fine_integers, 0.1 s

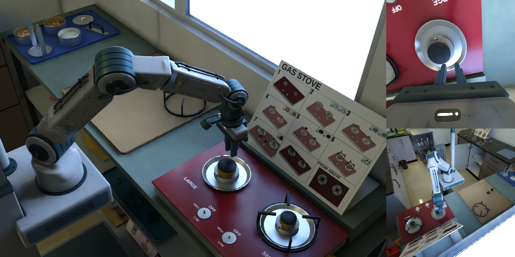R 518 -303 142, 4 -1 -100, 16 99 0, 20. Base. Camera -189 -1023 1114, 46 60 -66, 79 -61 0
51849,-30257,14237,2433,30917,-74,2042,0,0,0

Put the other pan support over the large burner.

53168,-24963,13842,413,31042,-4,2042,-1,-1,-1
